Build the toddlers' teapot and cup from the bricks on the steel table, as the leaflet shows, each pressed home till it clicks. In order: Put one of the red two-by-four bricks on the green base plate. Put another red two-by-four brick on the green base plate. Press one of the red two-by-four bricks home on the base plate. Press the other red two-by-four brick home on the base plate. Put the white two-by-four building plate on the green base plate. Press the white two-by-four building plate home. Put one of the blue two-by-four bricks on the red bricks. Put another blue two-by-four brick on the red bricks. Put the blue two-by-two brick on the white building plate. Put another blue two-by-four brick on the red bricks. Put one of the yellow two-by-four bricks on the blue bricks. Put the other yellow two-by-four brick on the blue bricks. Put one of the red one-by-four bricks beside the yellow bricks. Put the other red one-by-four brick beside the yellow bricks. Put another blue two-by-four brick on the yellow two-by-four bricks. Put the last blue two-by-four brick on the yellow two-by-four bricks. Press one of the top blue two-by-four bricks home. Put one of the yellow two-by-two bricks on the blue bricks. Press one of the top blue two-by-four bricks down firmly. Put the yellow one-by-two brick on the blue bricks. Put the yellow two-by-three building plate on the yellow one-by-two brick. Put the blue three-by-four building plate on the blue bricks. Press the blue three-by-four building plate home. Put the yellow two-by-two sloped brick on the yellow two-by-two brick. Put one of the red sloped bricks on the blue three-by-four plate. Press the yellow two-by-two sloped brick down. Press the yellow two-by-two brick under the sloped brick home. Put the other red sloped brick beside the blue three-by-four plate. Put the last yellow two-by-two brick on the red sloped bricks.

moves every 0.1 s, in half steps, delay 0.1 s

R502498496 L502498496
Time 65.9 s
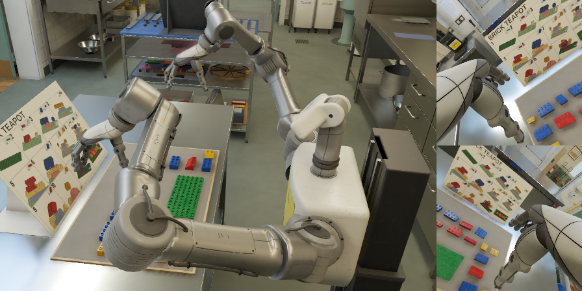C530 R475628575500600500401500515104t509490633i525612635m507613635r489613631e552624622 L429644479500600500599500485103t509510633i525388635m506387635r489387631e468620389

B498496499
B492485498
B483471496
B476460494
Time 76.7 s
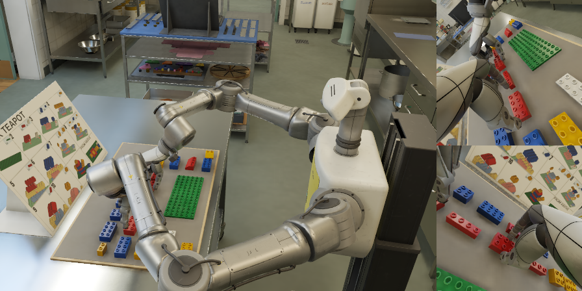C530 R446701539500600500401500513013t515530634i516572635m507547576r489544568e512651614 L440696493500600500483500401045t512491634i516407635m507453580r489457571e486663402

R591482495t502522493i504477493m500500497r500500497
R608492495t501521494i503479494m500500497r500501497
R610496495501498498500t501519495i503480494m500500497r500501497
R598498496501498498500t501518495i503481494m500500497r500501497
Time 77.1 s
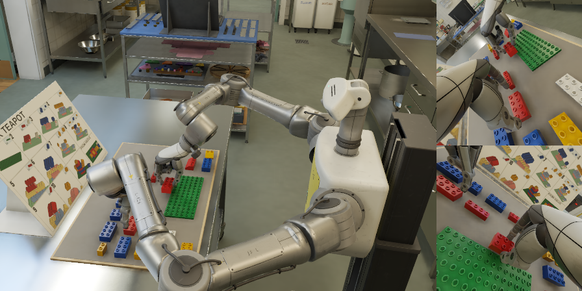C530 R465698538499600499401499513013t515530634i516572635m507547572r489544564e516646618 L440696493500600500483500401045t512491634i516407635m507453580r489457571e486663402

R579500496t501517495i503483495m500500497r500501498
R555508497t500515496i502484496m500501498
R534514498t500515496i502485496m500501498r500502499
R518510498t500515496m500501499
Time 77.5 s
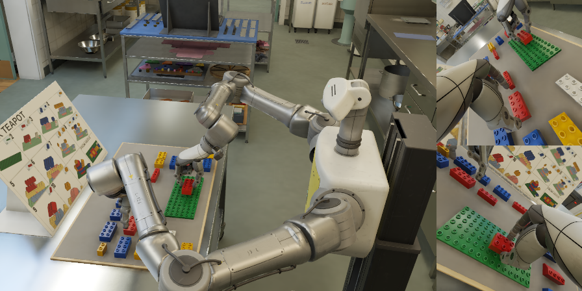C530 R479699538499600500401499512014t515530634i516572635m507548568r489545561e518645621 L440696493500600500483500401045t512491634i516407635m507453580r489457571e486663402

Rt500514496
Rt500514497i502485496
Rt500513497
R502500501t500514496 L502500501
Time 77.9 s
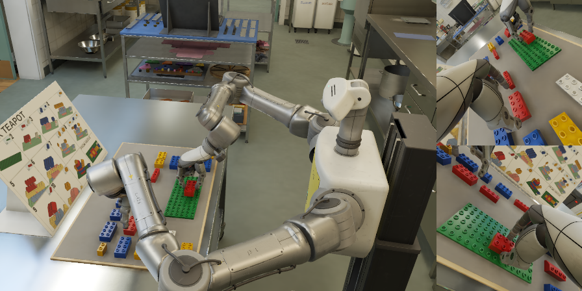C530 R481700537500600500401500512014t515529634i516572635m507548568r489547560e518645621 L440696493500600500483500401045t512491634i516407635m507453580r489457571e486663402

R502502501t500514496i502486496 L502514501
R502506501t500514496 L502530501498500500500e499512504
R502506500500498500500t500514496e500512502 L502534500e503512503
R502506500t500515496i502485496 L502528500
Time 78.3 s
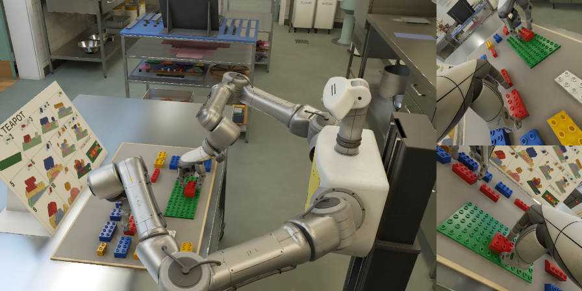C530 R481701538500600500401500512015t515529634i516572635m507548568r489547560e518646621 L440700493500600500483500401045t512491634i516407635m507453580r489457571e486664402

Rt500516496 L502516500
Rt500517495i502484495 L502502501
Rt500517495i503484495 L502498501
Rt500517495
R502502501t501521494i504480494 Lt500501500i501502500
R502510501t502530489i505471488 Lt500498500i500505500
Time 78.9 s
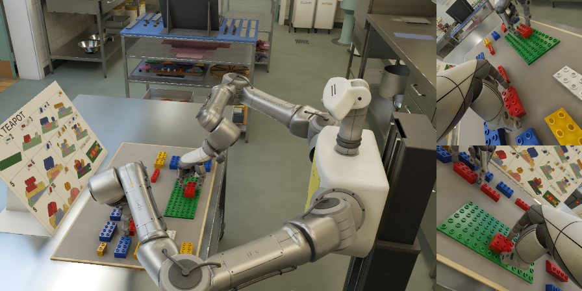C530 R481701538500600500401500511014t515529634i517572635m507548568r489547560e518647621 L440703493500600500483500401045t512491634i516407635m507453580r489457571e486665402

R502518500t502531489i504469488 Li500505500
R502524500t502531488 Li500504500
R502526500t502531489i496469487 Lt500498500
R501522498t504532488i490472488 Lt499501500
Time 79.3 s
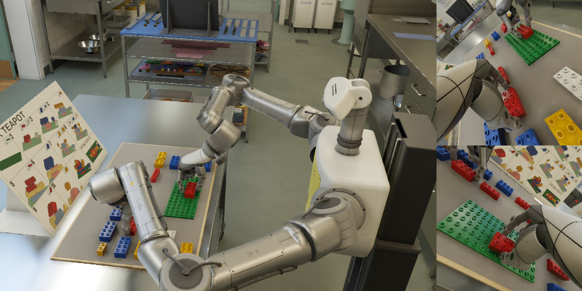C530 R481703538500600500401500513014t515529634i532569635m507548568r489547560e518648621 L440703494500600500483500401041t512490634i516412635m507453580r489457571e486665402

Rt503533488 Lt500489499i501513499m500500498r500500498
Rt503533488i494471488 Lt501476497i502525496m500500496r500500497
Rt503533488i491472488 Lt502466494i503532493r500500497
Rt504533488i490473489 Lt502470495i503529494m500500497r500500497
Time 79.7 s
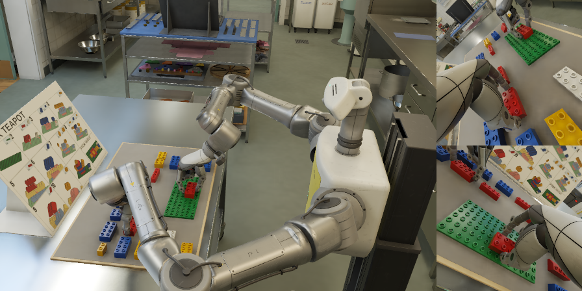C530 R480703538499600500401499513014t515528634i533569635m507548568r489547560e518648621 L440703494500600500483500401038t512489634i516415635m507453577r489457569e486665402

Rt503533488i486474489 Lt502472495i503528494m500500497r500500497
Rt503533489i485475490 Lt502475496i503524495m500500497r500500497
Rt504532489i491471488 L500500500t501478497i502522496m500500497r500499497
Rt503531489i495469487 L498500500t501481498i502519497m500500497r500499497
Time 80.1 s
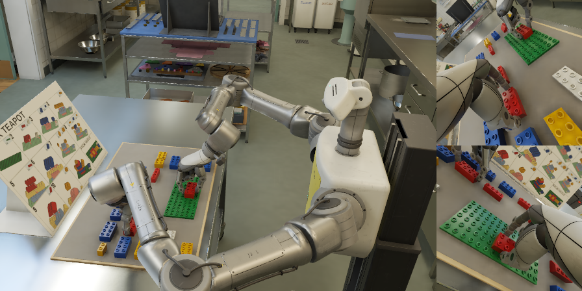C530 R481703536500600499400500510013t515530633i524572636m507548568r489547560e518648621 L440703493500600500484500401038t512488634i517415635m507453574r489457565e486665402

Rt503531489 Lt501483498i502518497m500500497r500499497
R503520514t503531489 Lt500484499i501517498m500500497r500499497
Rt503532489 Lt501484499i501516498m500499497
R502514510502502500500t501517496i500484495 Lt501485499i501514498r500499499
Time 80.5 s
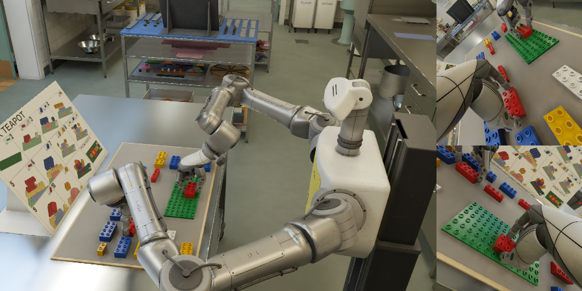C530 R480703536500600499400500510014t515530633i519571635m507548568r489547560e518648621 L440703493500600500484500401039t512489634i517415635m507453570r489455561e486665402

R503504503500500500500t500499500i501500500 Lt501485499i501514498r500498499
R502500500500498500500 Lt501484499m500499499
Ri501501500 L503498503t501483499i500514498
Rt500500499 Lt502481499i501515498
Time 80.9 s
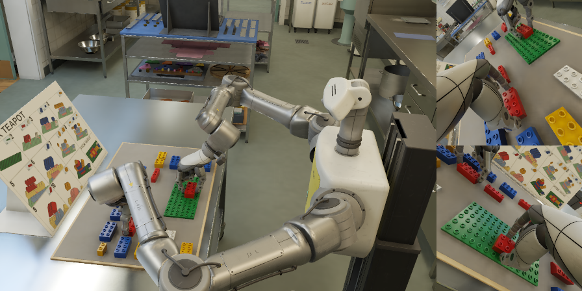C530 R480703536500600498400500509017t515527634i520572635m507548568r489547560e518648621 L440703493500600500483500401040t512490634i517416635m507451568r489453560e486665402

Rt500499500i500501500 Lt502481499
Rt500497500i501503500 Lt501482499
R502498501i501504500 Lt502481498i501517497
R502484501t500497500 Lt502481498i501518497
R502458500t500499500i500503501 Lt502480498
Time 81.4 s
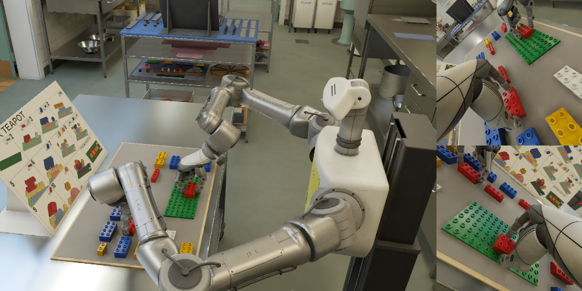C530 R481703536500600499400500509021t514525633i521576635m507548568r489547560e517648621 L440703493500600500483500401040t512489634i516415635m507451567r489453560e486665402

R488450501500500510500t500499500i498501500m500499505r500498504 Lt502481498
R462462505504500526500i497500500m500498508r500499505 Lt502482498
R444478507505502538500t500500501i497500500m500498508r500499506 Lt502482498i502517497
R436484507506502542500i498500500m500500507r500499506 Lt502482498
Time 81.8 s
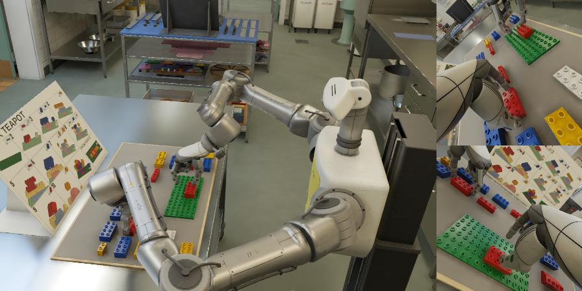C530 R475694536488599500401488509022t514524633i519577635m507546574r489545565e518644620 L440703493500600500483500401040t512489634i516415635m507451567r489453560e486665402

R450488506504500534500i498500500 Lt501482499i501516498
R476492504502500518500r500499504 Lt502483499
R497498503502500508500r500499502
Rm500500501 Lt502482498
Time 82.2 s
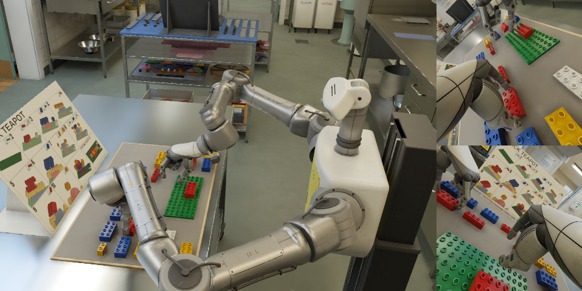C530 R465692537470595503405470509022t514524634i516578635m507547579r489544571e518643620 L440703493500600500483500401040t512489634i516415635m507451567r489453560e486665402

R502500500 Lt502481498i502517497
Rt499496500i500504500 Lt502481498
Rt499493500i500507500 Lt502482498
Rt498490500i500510500 Lt502482498
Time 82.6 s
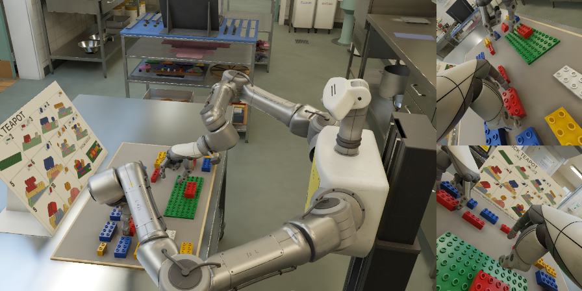C530 R465692537469595503405469509025t514522634i516580635m507547580r489544571e518643620 L440703493500600500484500401039t512489634i517415635m507451567r489453560e486665402

Rt498490499i500510500
Rt498489499i500510500
Rt498489500i500510500
Rt498489500i500511500
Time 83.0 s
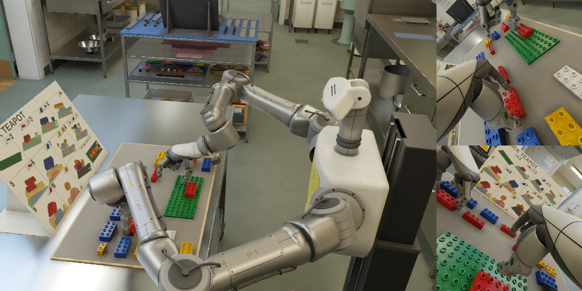C530 R465692537469595503405469509045t512509634i516593635m507547580r489544571e518643620 L440703493500600500483500401039t512489634i517415635m507451567r489453560e486665402

Rt498490500i500511500
Rt498490500i500510500
Rt498490499i500509499
hold
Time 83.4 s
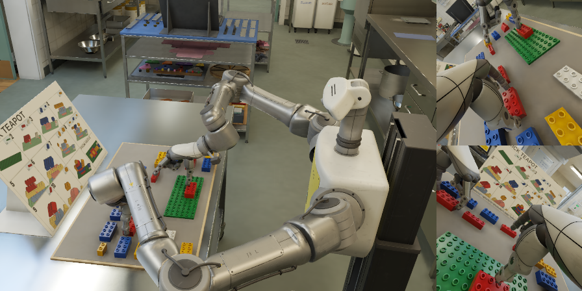C530 R465692537469595503405469509067t509494634i516608635m507547580r489544571e518643620 L440703493500600500483500401039t512489634i517415635m507451567r489453560e486665402

Ri500503499
hold
R500500502
R497506505
R497514505
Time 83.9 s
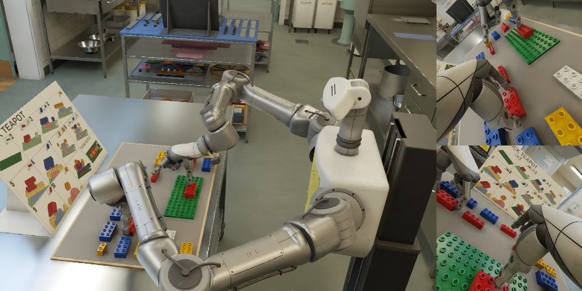C530 R465693537469595503405469509073t509490633i516611634m507547580r489544571e518643620 L440703493500600500483500401039t512489634i517415635m507451567r489453560e486665402

R499518504
R500520502
R500524502
R500520502
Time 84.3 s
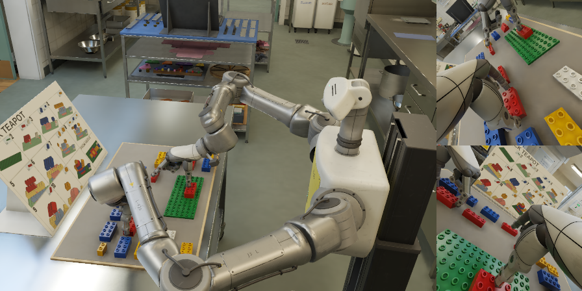C530 R465695538470595503405470509072t509491633i516611634m507547580r489544571e518645620 L440703493500600500483500401039t512489634i517415635m507451567r489453560e486665402

hold
hold
R501518504
Rt499497499
R501520504
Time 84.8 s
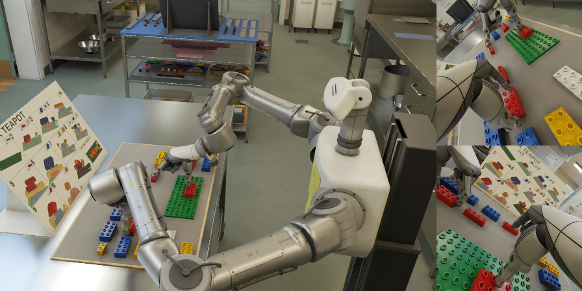C530 R465695538472596503404472509071t509491634i516611634m507547580r489544571e517645620 L440703493500600500484500401039t512489634i517415635m507451567r489453560e486665402

R501524504
Rt499496499
R501524504
hold
hold
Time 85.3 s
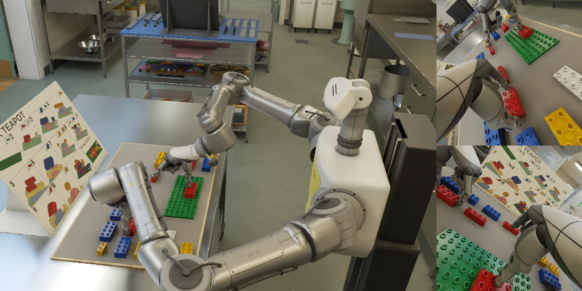C530 R465695537473596503404473509072t509491633i516611634m507547580r489544571e517645620 L440703493500600500483500401039t512489634i517415635m507451567r489453560e486665402

R503500503499500504500 L503474505
R502478501500500502500 L512450516500498500500
R501450504500500500500 L532442542
R502428508499500496500t500499500 L555452567500498500500
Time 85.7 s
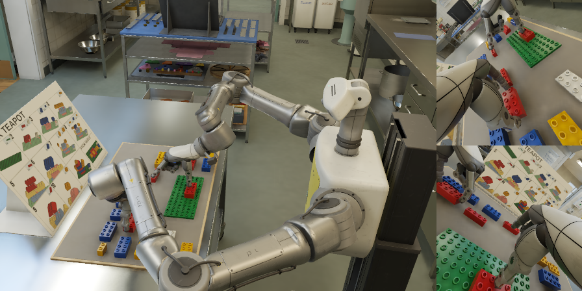C530 R464694538475597503404475509074t509489632i516611634m507547580r489544571e518644620 L441699495500600500484500401039t512489634i517415635m507451567r489453560e486663402

R496412528498500492500t500502501 L565470585500496500500e481484539
R487410550497502488500 L567490593
R479424579496502484500 L570498597500496502500
R474448599496502482500 L570500597
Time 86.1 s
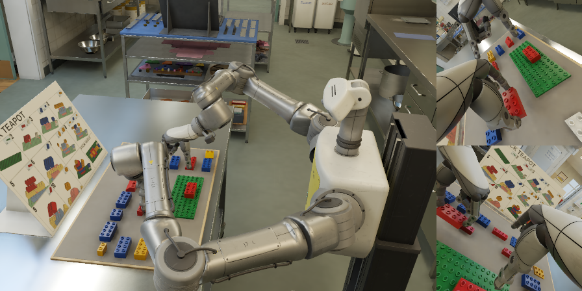C530 R463678543480598502402480510074t509489633i516611634m507547580r489543571e523635623 L452692511500600499486499401039t512489634i517415635m507451567r489453560e482660410

R473476611498500484500 L571500594502496500500
R473490611498500484500 L569504591502496500500
R476498598499502486500 L557514575e485502559
R480498581500502490500 L544526555e490510545
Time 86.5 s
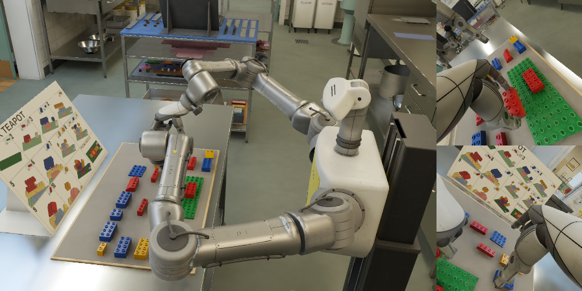C530 R458671565493600501401493510073t509490633i516611634m507547580r489543571e534635634 L467693531500600499489499401039t512489634i517415635m507451567r489453560e478660422

R487500557500502492500 L526534531502498500500e495520524
R490498537 L511532512e498524511
R496498517500500498500 L504520499e500522502
Le500514502
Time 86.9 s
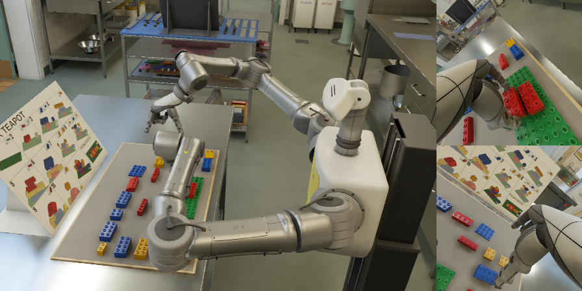C530 R454671578500600500401500512073t509490633i516611634m507547580r489543571e539637638 L472699539500600499490499400039t512489634i517415635m507451567r489453560e477662429

L503498497500500502500
hold
hold
hold
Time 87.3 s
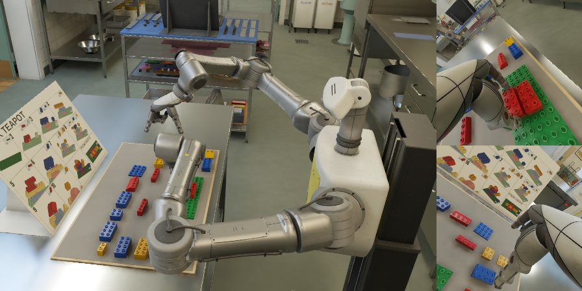C530 R454671579500600500401500511073t509490633i516611634m507547580r489543571e539637638 L473700539499600499490499400039t512489634i517415635m507451567r489453560e477663429

R501498498
R501498496
L501498498
R501498496
hold
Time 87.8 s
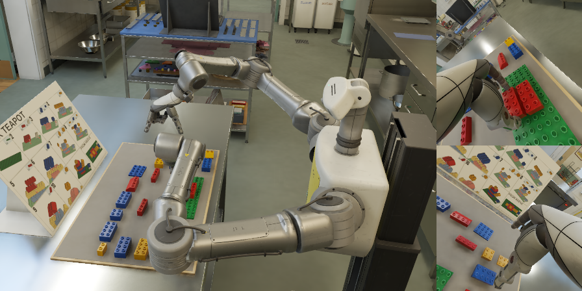C530 R454671579500600500401500511073t509490633i516611634m507547580r489543571e539637638 L472700539499600499490499400039t512489634i517415635m507451567r489453560e477663428

Lt504483499i500516498
Lt504483499
Lt504482499
hold
hold
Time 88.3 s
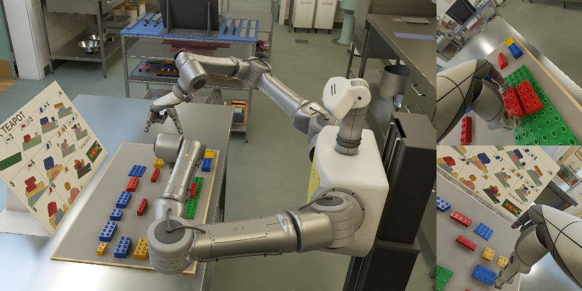C530 R454671579500600500401500511073t509490633i516611634m507547580r489543571e539637638 L472700539499600499490499400039t512488634i515414635m507451567r489453560e477663428

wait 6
Rt501506501i500496501 L505500497
Rt501509501i500493501 L507500496
Rt502511500i500491500 L507500496
Rt502510500i500494499 L506500499
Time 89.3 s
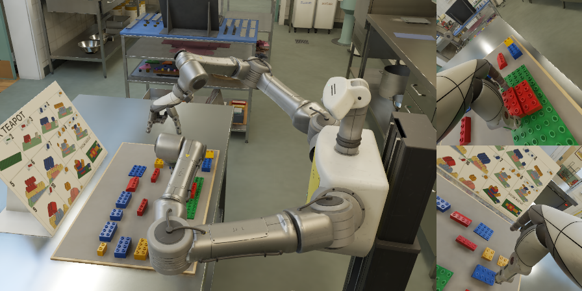C530 R454671579500600500401500511061t510497634i516603637m507547580r489543571e539637638 L473700539499600499490499400039t512488634i515414635m507451567r489453560e477663428

Rt502510498i500496498 L504504499
Rt502510495i500495499 L501506498
Rt502510492i500493496 L501504498
Rt502509490i500490493
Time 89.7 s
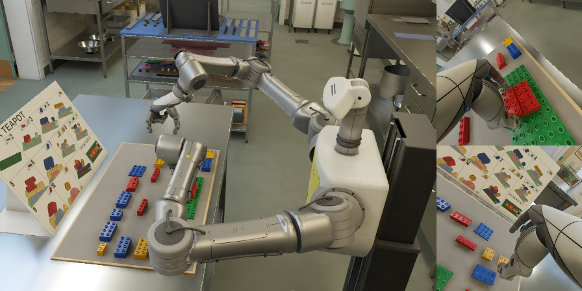C530 R454671579500600500401500511043t513511630i516595635m507547580r489543571e539637638 L474701539499600500490499400039t512488634i515414635m507451567r489453560e477664428

Rt502509493i500490490
Rt502509497i501491492
Rt501507499i501491496 Li502517498
Ri501491499
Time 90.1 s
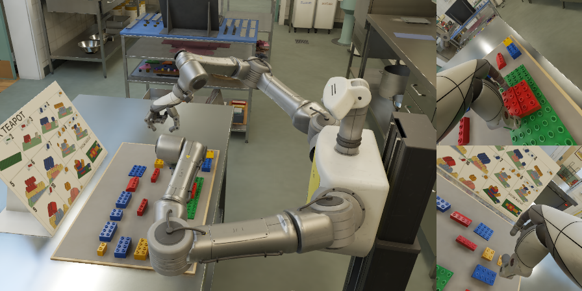C530 R454671579500600500401500511025t515523622i517581624m507547580r489543571e539637638 L474701539499600500490499401039t512489634i515414635m507451567r489453560e477664428

Ri500495500
Rt500502500i500495500
Rt500504500i500496500 L501500498t501491499i501509499
Lt500499500i499500500
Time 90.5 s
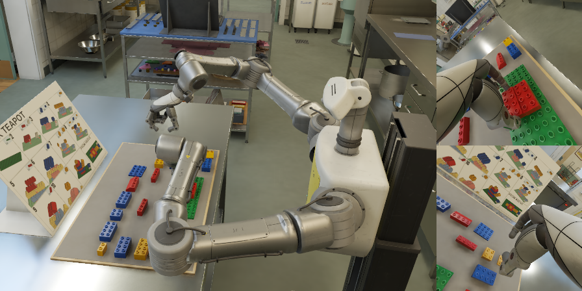C530 R454671579500600500401500511017t516526622i517573624m507547580r489543571e539637638 L474701539499600499490499401039t512489634i516414635m507451567r489453560e477664428

Rt500501500i500498499 L501498498t500501500i500499500
Rt500505499i501494498m500500498r500500498
Rt500501500i500499500m499500500r500500501 L501486498t500501500i500499500
Ri500502501m500500501r500500501 L501466498
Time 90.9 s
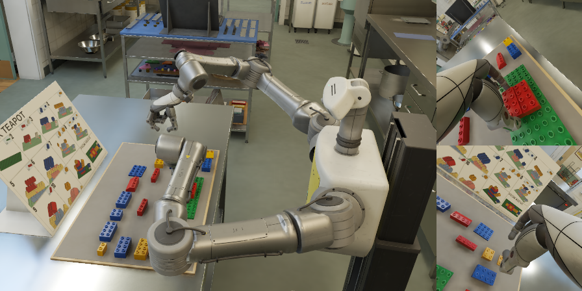C530 R454671579500600500401500511011t516531622i518568623m507547579r489544570e539637638 L474701539499600499490499400042t512490634i516412635m507451567r489453560e477664428

Rr500500501 L505456511510500500500t499503500i500497500
L511466537526502496500i500495500m500501504r500502504
L515480554537502493500t500501500m500501506r500501505
L514484560544500494500t500499500m500500506r500501506
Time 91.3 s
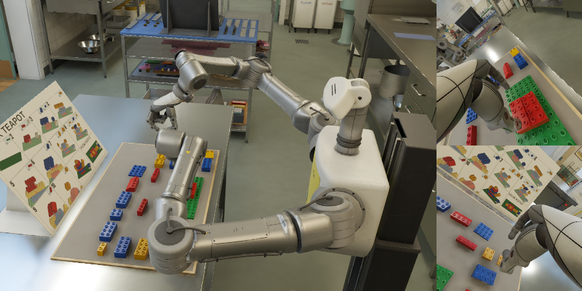C530 R454671579500600500401500511013t516530622i518572624m507547580r489543572e539637638 L475694545501599511489511401046t511493634i516408635m507452570r489454562e477663428

L511488547536500496500m500500507r500501506
L507494523i501499500m500501506
Lm500501505r500502504
L502498500502500500500
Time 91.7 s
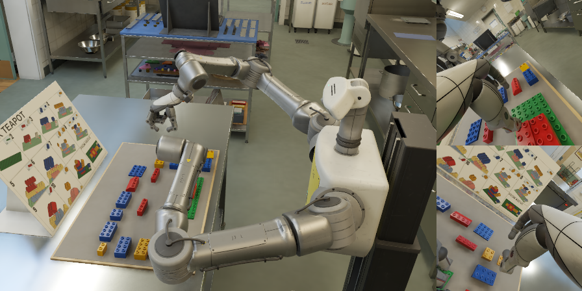C530 R454671579500600500401500511013t516530622i518572624m507547580r489543572e539637638 L476692553503595530490530405046t512492634i516407635m507453578r489456569e477673430

L501500498
Lt500503500i500497500
Lt499507500i500493500
Lt499510500i500490500
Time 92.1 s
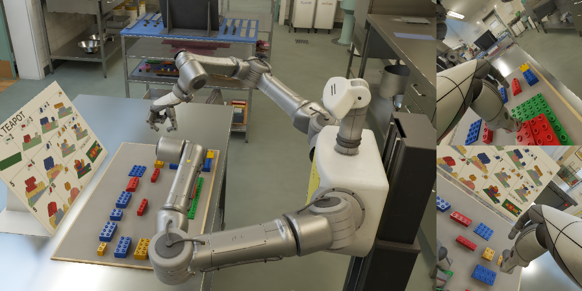C530 R454671579500600500401500511013t516530622i518572624m507547580r489543572e539637638 L476692553504595530490530405048t511494634i516404635m507453580r489457571e477674430

Lt499510500i500490500
Lt498510499i500490499
Lt499508499i500493499
hold
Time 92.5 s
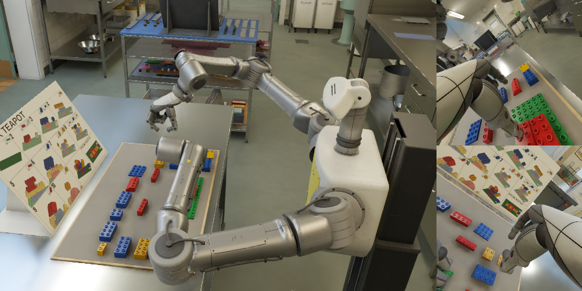C530 R454671579500600500401500511013t516530622i518572624m507547580r489543572e539637638 L476692553504595530490530405069t509507634i516390635m507453580r489457571e477674430

hold
hold
L501504498
L501510498
L504520499
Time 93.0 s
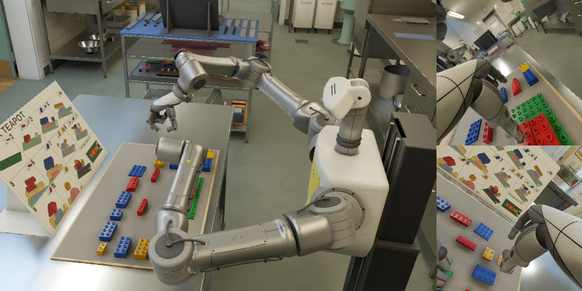C530 R454671579500600500401500511013t516530622i518572624m507547580r489543572e539637638 L476692553503595530490530405073t509510633i516388634m507453580r489457571e477674430

L504526499
L502526500
L502532500
L502528500
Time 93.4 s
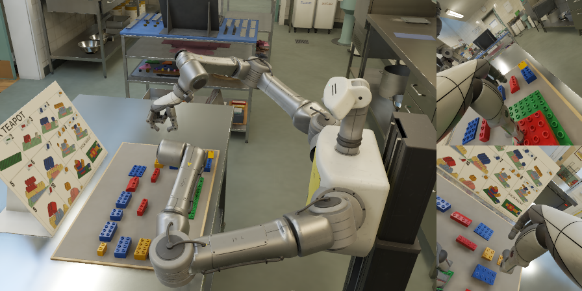C530 R454671579500600500401500511013t516530622i518572624m507547580r489543572e539636638 L476695553503596529489529405073t509510633i516388634m507453580r489457571e478675430

hold
hold
Lt500499500
L501520498t500497501i500502501
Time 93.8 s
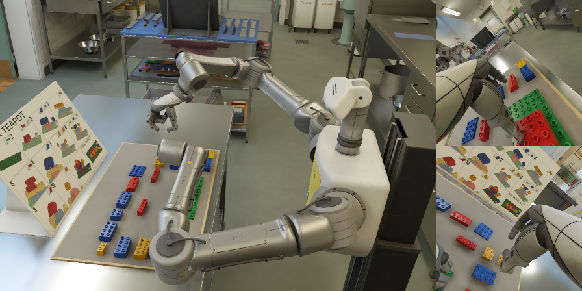C530 R454671579500600500401500511013t516530622i518572624m507547580r489543572e539637638 L476696553502596527489527404074t509511633i516388634m507453580r489457571e477674431

L501502498505500497500t501494501i500505501
L501476498502500500500t501491501i500508501
L501444496502500500500t502489500i500509500
L499420486500500500500t502489500i500509500e495442495
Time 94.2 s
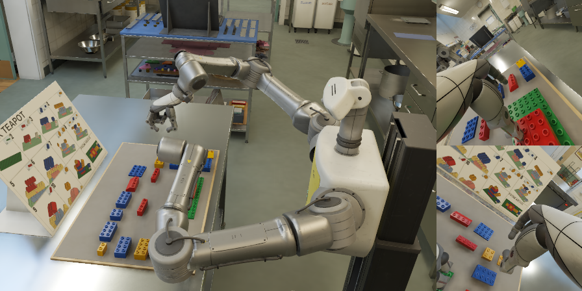C530 R454672579500600500401500511013t516530622i518572624m507547580r489543572e539637638 L476694553502597525489525404065t509505634i516394636m507453580r489457571e477673431

L485410460496500501500t502490500i500509500e499434478
R504498493 L470408435494500501500t500495500i500505500
R506498464 L458428409492500500500t501485500i501515500m500500498r500499498
R512500429 L450456393490500500500t500499500i500501500m499500500r500499500
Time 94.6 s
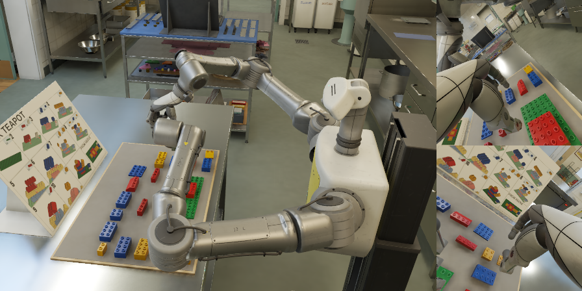C530 R454671579500600499401500511013t516530622i518572624m507547580r489543572e539636638 L473677546501597523489523403047t511493634i516405636m507453580r489457571e477660427

R515498398 L444478382490500500500t500494500i500505500
R517498381 L443490380489500498500t499505500i499495500m500500501r500500501
R518498375 L443496380489500498500
R518498375 L444498382490500500500e525490441
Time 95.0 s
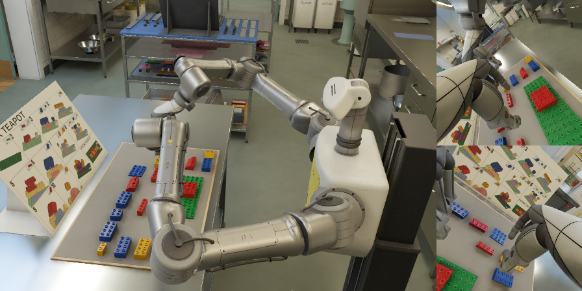C530 R457671560500600500401500511013t516530622i518572624m507547580r489543572e530634630 L462671523501599517489517402039t512487634i516411636m506453580r489456571e481656412

R518498375 L444500382490500500500e525490447
R520500374 L444500382488500501500e522490456
R520500374 L444500382488500501500e522494462
R518498377500500500500 L444498384490500500500e521492466
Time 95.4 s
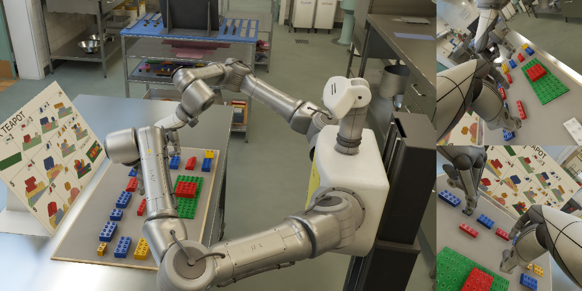C530 R461671534500600500401500512013t516530622i518572624m507547580r489543572e516630613 L450671498501599511489511401044t512491634i516408636m507453580r489456571e487654399

R518502377 L446498383490500500500e516490474
R518506377 L447498389488500501500
R519518380 L456500408490500500500
R519532387 L467500428492502500500
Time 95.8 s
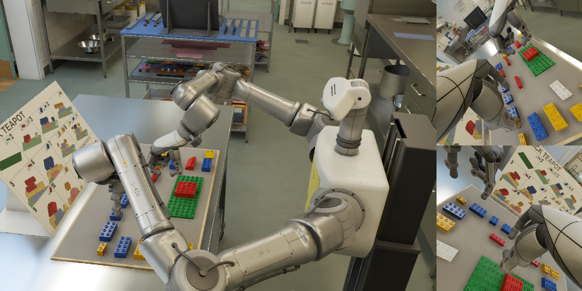C530 R464672507500600500401500512013t516530622i518572624m507547580r489543572e506627590 L438671474500600505489505401044t512491634i516408636m507453580r489456571e492652392

R516556400 L476500450
R514578419 L484498467494500501500
R510582448e481550447 L492498483
R508574473e485552473
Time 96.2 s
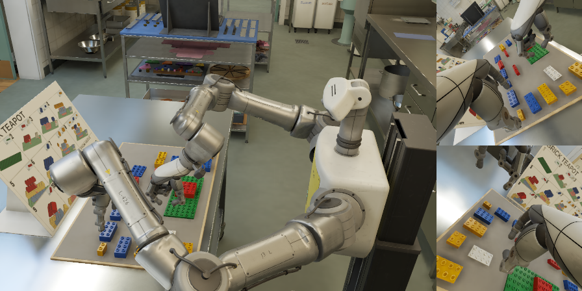C530 R467683486500600501401500512013t516530622i518572624m507547580r489543571e500631570 L432671461501600501488501401044t512491634i516408636m507453580r489456571e493652391

R504556491
R502538500
R502518501
hold
